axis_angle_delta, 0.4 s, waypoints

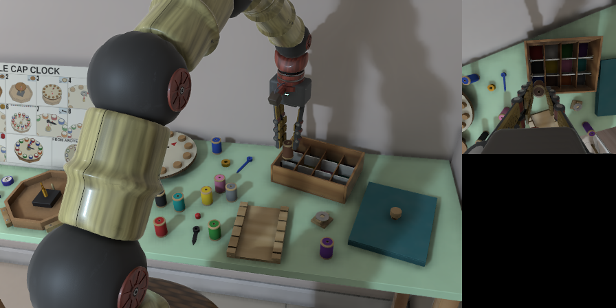R 752 -61 127, -1 1 -100, -18 -98 -1, 28. Base. Camera -217 -280 843, 74 29 -61, 33 -94 -5

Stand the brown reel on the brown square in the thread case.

position: -1.6 -4.5 -0.3; rotation: 0.00 0.06 -1.00 4.3; gripper: 0.0
base: 0.0 0.0 0.0
